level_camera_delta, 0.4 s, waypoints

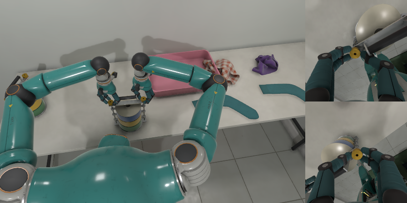R -44 779 591, 0 100 0, 88 -1 -48, 21, tips 0 -19 145, 12 19 146, -12 18 146. L -196 777 570, 1 100 1, 88 -1 -47, 21, tips 0 18 145, 12 -19 146, -12 -20 146. Base. Camera 987, 0 81 59, 100 0 0

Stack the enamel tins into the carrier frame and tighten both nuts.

R501500502500580499483t500506499i500495499m500496500 L499500499501580501482t500492497i500507499m500506498 B500500500
